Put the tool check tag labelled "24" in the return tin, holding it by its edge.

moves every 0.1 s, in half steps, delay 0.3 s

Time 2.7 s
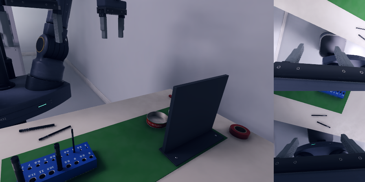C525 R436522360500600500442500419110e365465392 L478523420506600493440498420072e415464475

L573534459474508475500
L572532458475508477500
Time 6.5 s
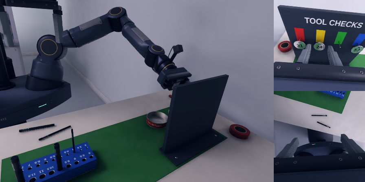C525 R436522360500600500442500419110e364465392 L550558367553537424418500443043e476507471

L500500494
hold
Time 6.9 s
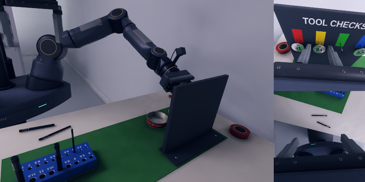C525 R436522360500600500442500419110e364465392 L552559364553537424418500443043e477509468

L497498500502500499460
L497498500502500499460
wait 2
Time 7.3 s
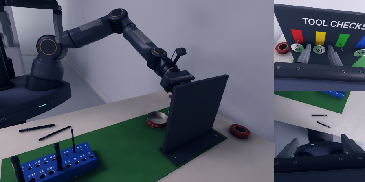C525 R436522360500600500442500419110e364465392 L552559364553537424418500443043e477509467

L497498500500500500468
hold
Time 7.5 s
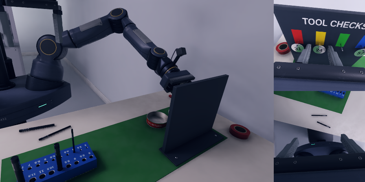C525 R436522360500600500442500419110e364465392 L552559364553537424418501443043e477508467

hold
hold
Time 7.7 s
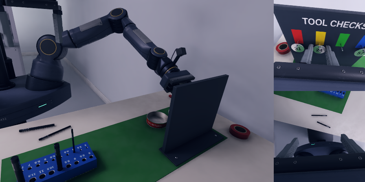C525 R436522360500600500442500419110e364465392 L552559364553537424418501443032e477508467

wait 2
L494496505
L489496509
L488496513
L486498514
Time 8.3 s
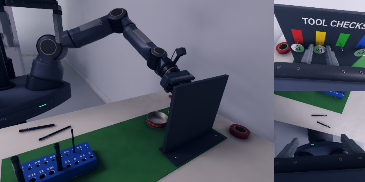C525 R436522360500600500442500419110e364465392 L552559364553537424418500443031e477508467

L483498520507500505500
L475500523515502511500
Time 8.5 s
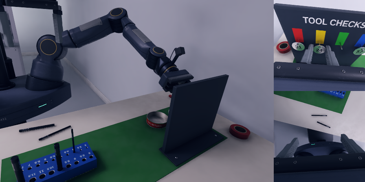C525 R436522360500600500442500419110e364465392 L551559365553537424418500443031e477508468

L470504523523502515500
L470504523528500518500
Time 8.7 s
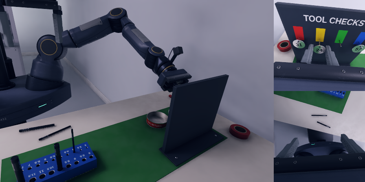C525 R436522360500600500442500419110e364465392 L549560367553538424418500443031e476508470

L468504521530498520500
L467504520531498521500
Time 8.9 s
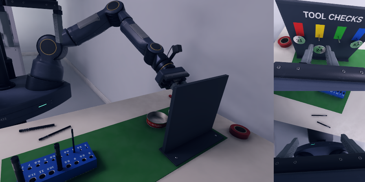C525 R436522360500600500442500419110e364465392 L547560370550545426417500444031e473501468

L467508517531500521500
L468508514531500521500
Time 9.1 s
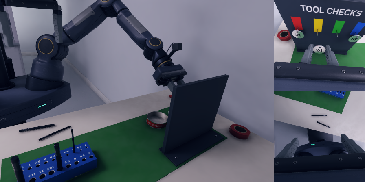C525 R436522360500600500442500419110e364465392 L544561372546556432417500444031e468491461

L466512513530500520500
L465516511531500518500
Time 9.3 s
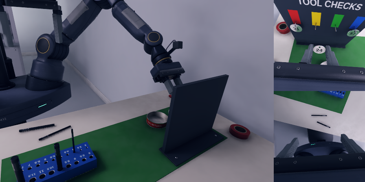C525 R436522360500600500442500419110e365465392 L540561374542567439418500443031e462483452

L465518508532500520500
L468520506531500521500
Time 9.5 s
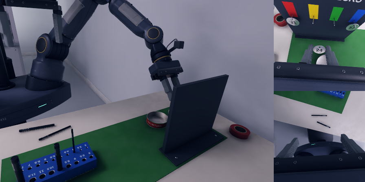C525 R436522360500600500442500419110e365465392 L537563376536576447418499443031e458480445

L470522505530500520500
L471526503530500520500
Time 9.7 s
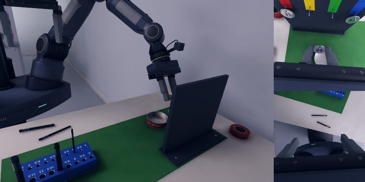C525 R436522360500600500442500419110e365465392 L533565377530585456418500443031e456478439

L474528504530500520500
L480528504530500520500
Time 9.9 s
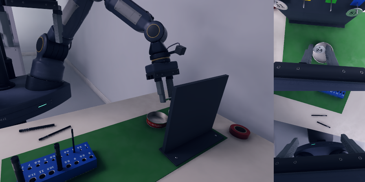C525 R436522360500600500442500419110e365465392 L530567378523591466418500443031e455478433

L484528503528500518500
L487528500524500516500
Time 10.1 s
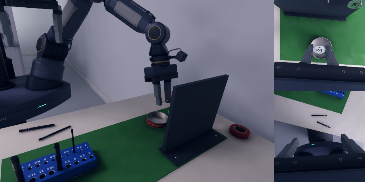C525 R436522360500600500442500419110e365465392 L527570378516596477418500443031e455480428

L492520499517500511500
L496512501512500508500
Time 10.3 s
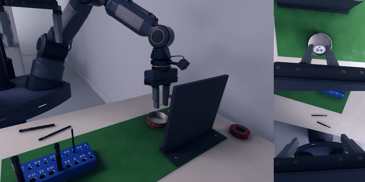C525 R436522360500600500442500419110e364465392 L525573378508599488418500443031e457484423

L498504501
hold
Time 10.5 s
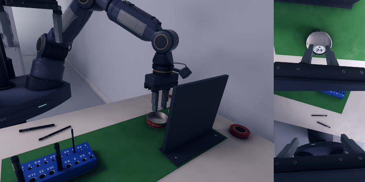C525 R436522360500600500442500419110e364465392 L524576378503600496418500443031e458488418

hold
hold
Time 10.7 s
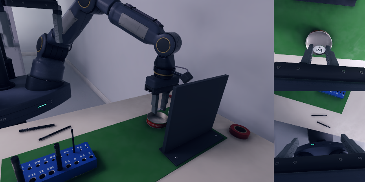C525 R436522360500600500442500419110e364465392 L524578379500600500418500443031e460491415

L497506500
L499516498
L499528498
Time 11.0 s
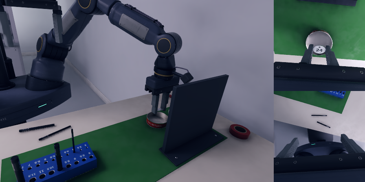C525 R436522360500600500442500419110e364465392 L524578379500600500418500443031e460491415

L497536500
L498536501
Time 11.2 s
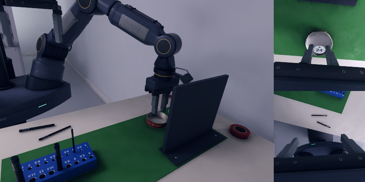C525 R436522360500600500442500419110e364465392 L524579378500600500418500443031e460491415

L498530501
L497520500
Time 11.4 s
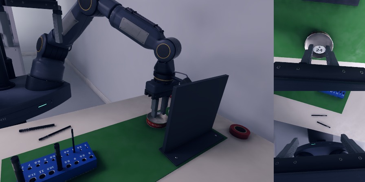C525 R436522360500600500442500419110e364465392 L524582378500600500418500443031e461493414

L497512500
hold
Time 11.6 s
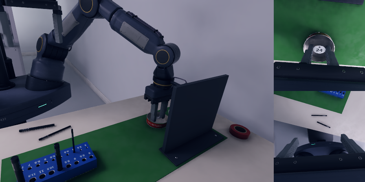C525 R436522360500600500442500419110e364465392 L524586378500600500418500443031e462494414

hold
hold
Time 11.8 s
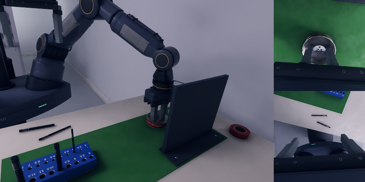C525 R436522360500600500442500419110e364465392 L524589378500600500418500443031e462495413

L497498500500500500510
L497498500500500500509
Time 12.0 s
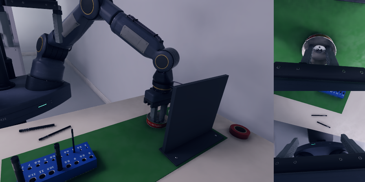C525 R436522360500600500442500419110e364465392 L524589378500600500418500443031e463495413

hold
hold
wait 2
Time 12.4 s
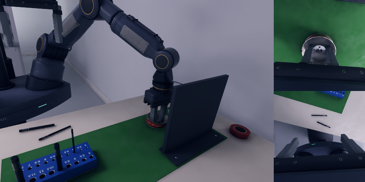C525 R436522360500600500442500419110e364465392 L524589378500600500418500443031e463495413

L498494501
L498484501
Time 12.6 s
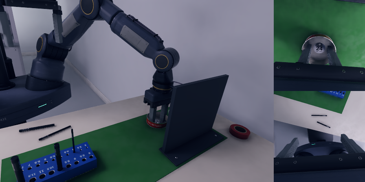C525 R436522360500600500442500419110e364465392 L524589378500600500418500443040e463495413

L497468500
L497450500
L497432503500500500540e483478504
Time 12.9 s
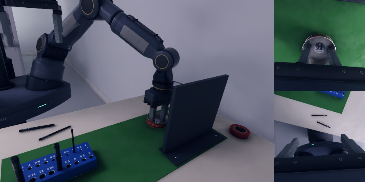C525 R436522360500600500442500419110e364465392 L524589378500600500418500443040e463495413

L494418505500500500540
L491418508500500500540
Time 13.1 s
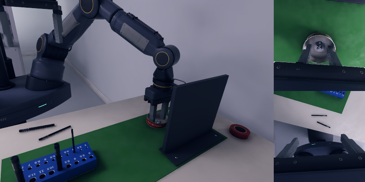C525 R436522360500600500442500419110e364465392 L524586378500600499418500443040e462494414

L487426516500500500540
L486448517501500502540
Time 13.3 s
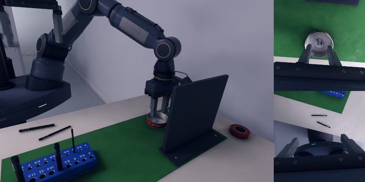C525 R436522360500600500442500419110e364465392 L524579379500600499418500443040e460491415

L488470513501500502540
L494484508500500500530
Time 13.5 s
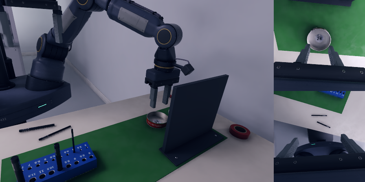C525 R436522360500600500442500419110e364465392 L524569379500600499418500443054e457488416

hold
hold
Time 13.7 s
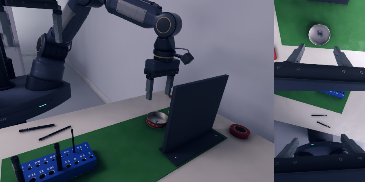C525 R436522360500600500442500419110e364465392 L522563381500600499418500443080e456485419

L497500500
hold
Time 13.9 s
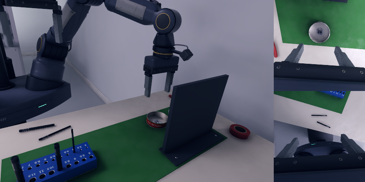C525 R436522360500600500442500419110e364465392 L522562382500600499418500443087e455484420

hold
hold
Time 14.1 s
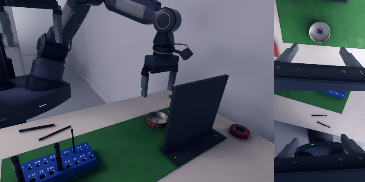C525 R436522360500600500442500419110e364465392 L522561382500600499418500443110e455483420

hold
hold
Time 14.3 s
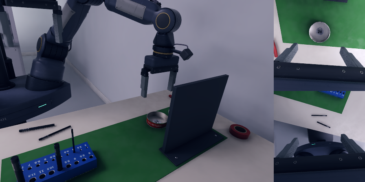C525 R436522360500600500442500419110e364465392 L522562382500600499418500443110e455483420

hold
hold
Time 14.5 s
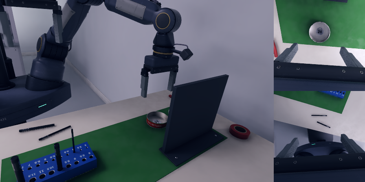C525 R436522360500600500442500419110e364465392 L522562382500600499418500443110e455483420

hold
hold
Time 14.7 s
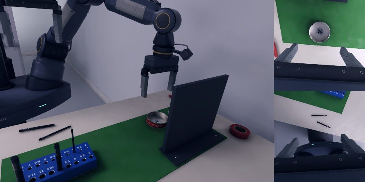C525 R436522360500600500442500419110e364465392 L522562382500600499418500443110e455483420

hold
hold
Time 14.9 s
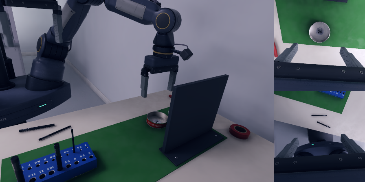C525 R436522360500600500442500419110e364465392 L522562382500600499418500443110e455483420

done
